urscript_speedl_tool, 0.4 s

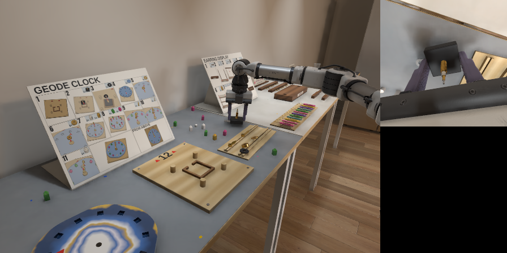R 218 391 1057, 0 100 0, 99 0 -15, 55. Base. Camera 426, 1 38 92, 100 -1 0

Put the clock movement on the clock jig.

speedl(in_tool([-0.189, -0.056, -0.079, -0.02, 0.00, 0.20]), a=5)
rq_move(162)
set_base([0.000, 0.000, 0.000])
